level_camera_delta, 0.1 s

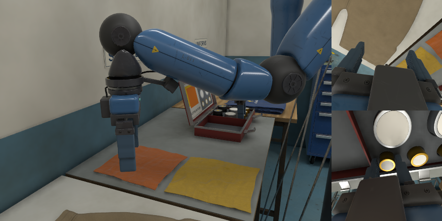R 372 401 1244, 8 100 -3, 44 0 90, 38. L -78 224 473, 0 100 0, -6 0 100, 94. Base. Camera 457, -1 28 96, 100 3 0

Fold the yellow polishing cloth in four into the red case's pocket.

R500495500 L500500500 B500500500
